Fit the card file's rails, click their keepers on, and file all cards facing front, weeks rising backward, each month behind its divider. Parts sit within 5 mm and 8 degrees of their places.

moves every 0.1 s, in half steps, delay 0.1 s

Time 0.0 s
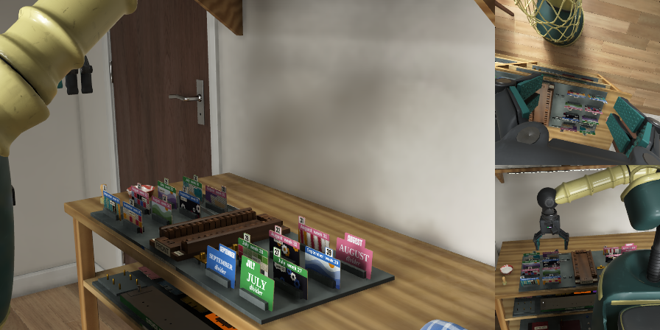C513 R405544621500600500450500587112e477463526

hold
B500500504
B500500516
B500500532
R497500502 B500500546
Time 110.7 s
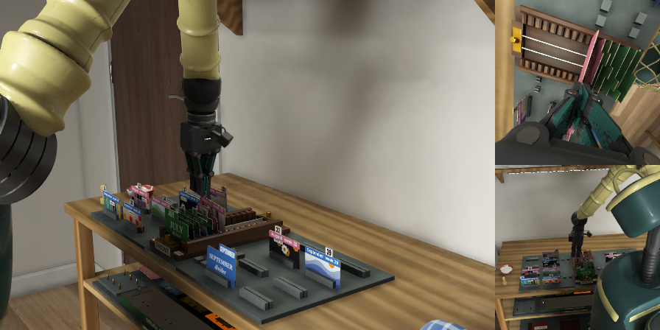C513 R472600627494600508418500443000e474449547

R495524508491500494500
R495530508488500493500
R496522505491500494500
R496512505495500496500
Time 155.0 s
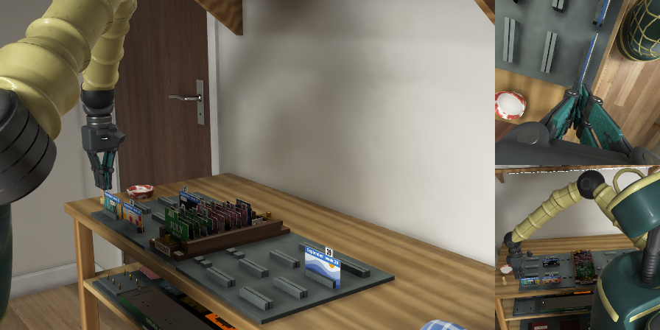C513 R405611679500600500418499443000e440478590

R500460500
R499438498
R502422496
R520414490500500500500
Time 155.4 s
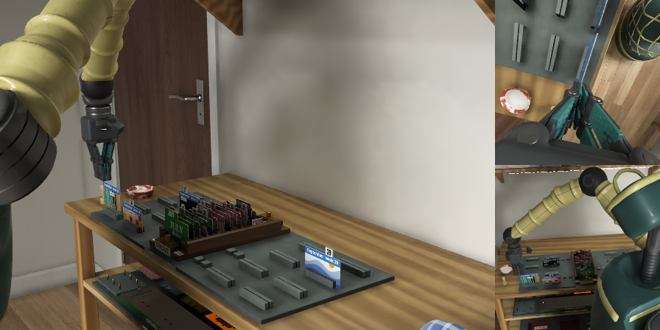C513 R405600678500600500418500443000e440471585

R540420481
R566446470501500502500e555462453
R585474462501500502500e570472453
R595488459501500502500
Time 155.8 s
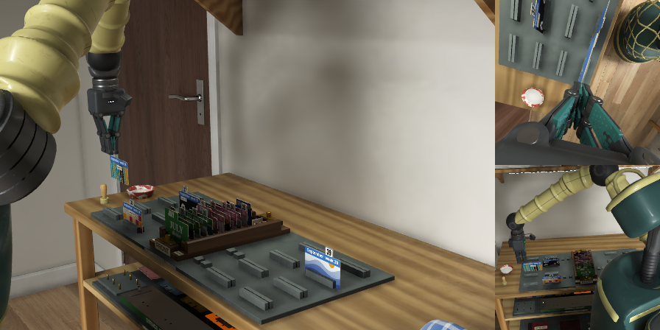C513 R416586673499600501418500443000e451462575

R593490457501500502500
R592490455501500502500
R593490457503500501500
R595490459503500501500
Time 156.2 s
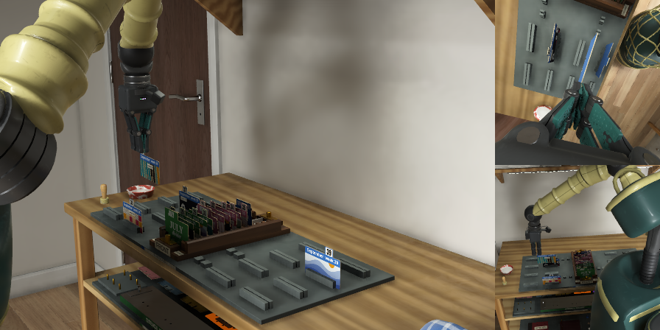C513 R435584665498600502418500443000e462458567

R592490458501500502500e565492446
R593490457501500502500e567496445
R593490457503500501500e562496444
R592490455e558498442
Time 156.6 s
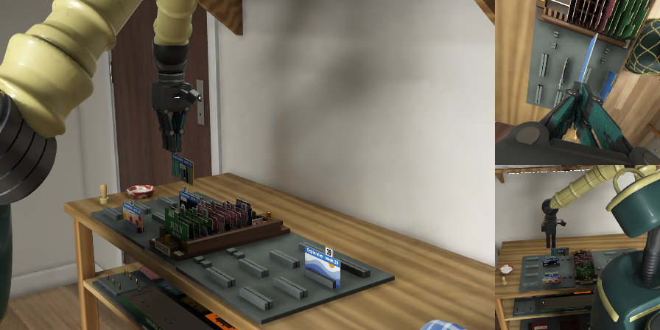C513 R459581654496600505418500443000e480456551

R592490458503500501500
R592490458
R590498459501500502500
R576526466
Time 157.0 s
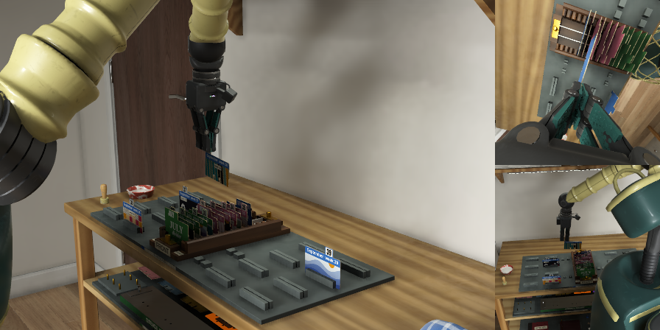C513 R479579645495600507418500443000e492457538

R558556475501500502500
R532572487
R513570494502500499500
R502548499
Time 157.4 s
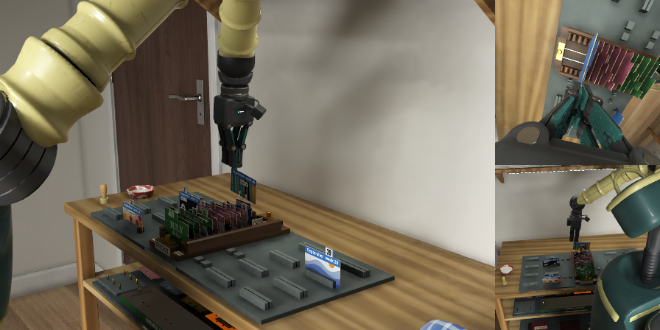C513 R490590640494599508418499443000e498462537

R498524501e504512510
Re504506502
R499502498
hold
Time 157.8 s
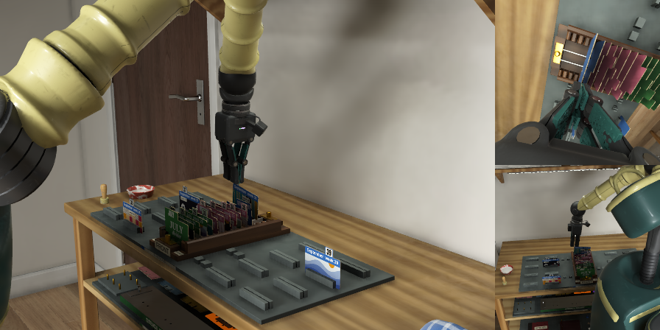C513 R490597640494599508418500443000e499465540

hold
R500510500
R501518497
R502518496
